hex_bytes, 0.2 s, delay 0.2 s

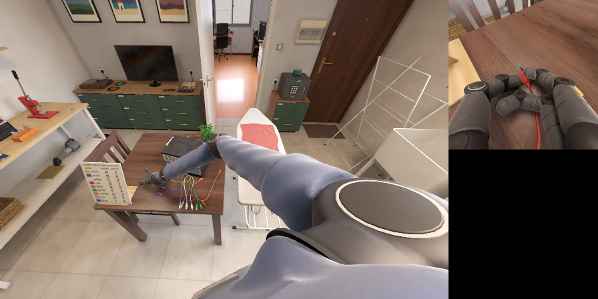R -573 969 703, -63 62 47, 67 11 74, 0, tips 0 -15 168, 15 9 175, -15 -25 119. Base. Camera 1732, 0 69 72, 100 0 0

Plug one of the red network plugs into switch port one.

8CC8427F980E7B187AFFF800800800800800800800800800800800800
